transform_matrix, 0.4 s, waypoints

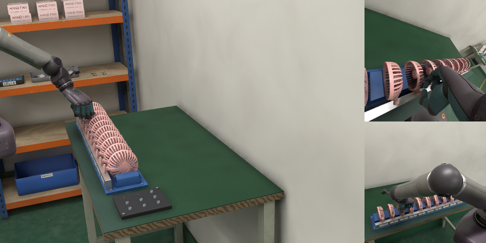R 492 178 860, 0 5 -100, 41 -91 -5, 0, tips 18 34 107, 19 52 108, 6 44 69, -10 40 61, -20 38 56. Base. Camera -249 -1376 1408, 58 74 -32, 77 -63 -5
matrix: 0.914 0.406 -0.004 0.492 0.406 -0.913 0.048 0.178 0.016 -0.045 -0.999 0.860; gripper: 0.000; thumb: 0.018 0.034 0.107; index: 0.019 0.052 0.108; middle: 0.006 0.044 0.069; ring: -0.010 0.040 0.061; little: -0.020 0.038 0.056
base: 0.000 0.000 0.000

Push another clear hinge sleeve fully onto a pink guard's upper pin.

matrix: 0.914 0.406 -0.005 0.489 0.406 -0.913 0.048 0.181 0.015 -0.045 -0.999 0.851; thumb: 0.018 0.039 0.105; index: 0.020 0.049 0.105; middle: 0.006 0.044 0.070; ring: -0.010 0.040 0.062
